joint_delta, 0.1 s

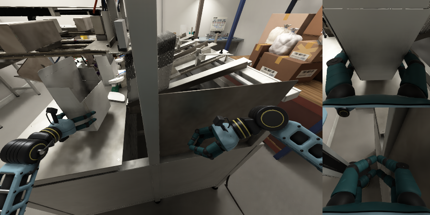R joints 24 68 -19 131 117 -71 43, 344 -116 141, -6 79 -61, 100 8 0, 0, tips 19 -5 130, 19 8 131, -19 7 130, -19 -6 130. L joints -15 30 26 133 -142 52 -87, 512 378 128, 95 -2 -31, -2 -100 0, 109, tips 19 63 132, 19 -63 132, -19 -58 132, -19 59 132. Torso joints 672. Base. Head 0 40. Camera 137 0 497, 77 0 -64, 0 -100 0

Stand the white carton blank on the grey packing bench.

R504498498499499498502500t500501499i500497499m500497499r500503499 L438504540538583482454485t500492502i500513504m500518503r500482503 T499 B500500500
